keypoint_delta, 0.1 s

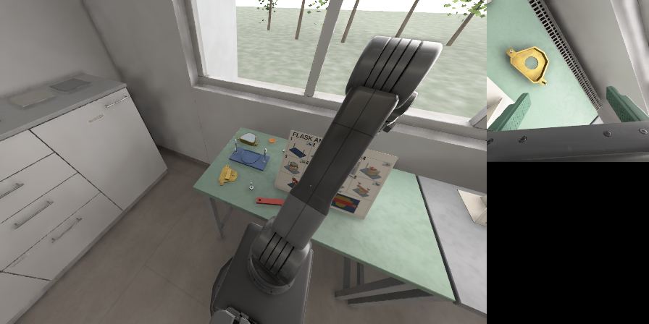R 587 456 607, 31 87 38, 72 -48 51, 110. Base. Camera 1564, 0 73 68, 100 0 0

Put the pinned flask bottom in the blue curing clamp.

R500541533496501458464525509 B500500500
